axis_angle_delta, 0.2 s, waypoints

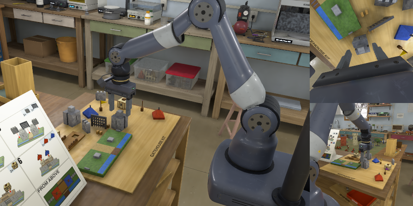R 559 -11 87, 0 0 -100, 99 -13 0, 65. Base. Camera 119 879 622, 29 -85 -45, -93 -35 7

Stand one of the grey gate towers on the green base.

position: 0.0 0.0 -2.1
base: 0.0 0.0 0.0
